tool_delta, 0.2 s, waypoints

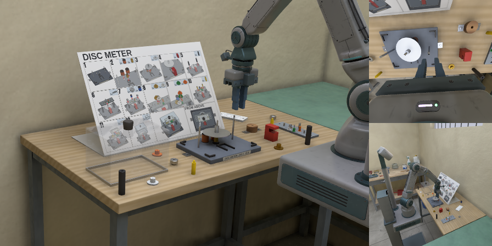R 203 494 1727, 0 100 0, 76 0 64, 20. Base. Camera 631, 2 31 95, 100 -5 0

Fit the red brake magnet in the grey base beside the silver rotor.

R492553505500500498500
